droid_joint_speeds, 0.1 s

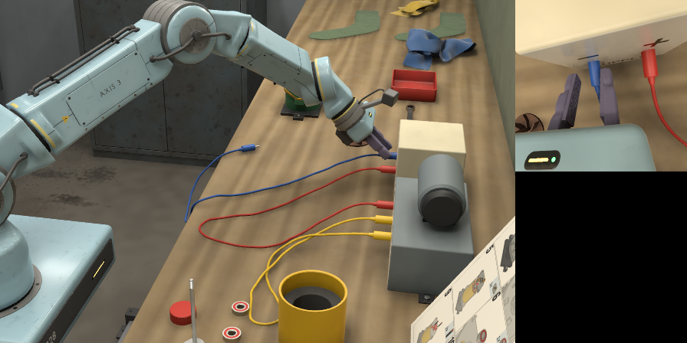R joints -52 63 -7 61 140 -42 99, 634 505 916, 71 -1 -70, -1 -100 0, 26. Torso joints 536. Base. Camera 646 -799 1551, -18 87 -47, 98 20 0

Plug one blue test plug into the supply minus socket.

[-0.18, -0.35, -0.09, 0.54, -0.15, 0.16, 0.15, 0.64, 0.000, 0.000, 0.000, 0.00]
